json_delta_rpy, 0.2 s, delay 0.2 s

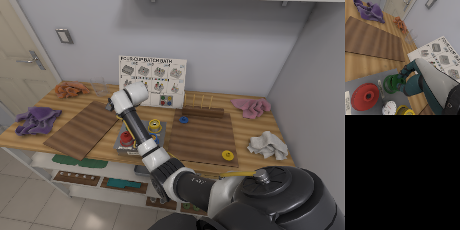R 608 -213 152, 0 0 -100, 100 0 0, 11, tips 15 32 124, 24 57 125, 7 59 125, -10 43 56, -22 42 51. Base. Head -37 45. Camera 58 -52 695, 57 -43 -70, -60 -80 0

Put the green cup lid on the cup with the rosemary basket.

{"arm": {"position": {"x": 1.0, "y": 0.7, "z": -7.5}, "rotation": {"roll": -0.5, "pitch": 0.1, "yaw": 0.0}, "grip": 0.00}}
